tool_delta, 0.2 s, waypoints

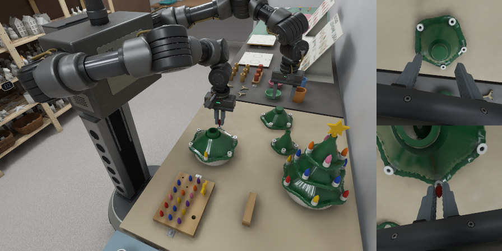R 85 549 687, 0 100 0, -93 0 38, 11. L 359 512 778, 0 100 0, -87 0 50, 56. Base. Camera 1460, -5 63 77, 100 8 0

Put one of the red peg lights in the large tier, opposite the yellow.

R500500510500500500497 B500500500
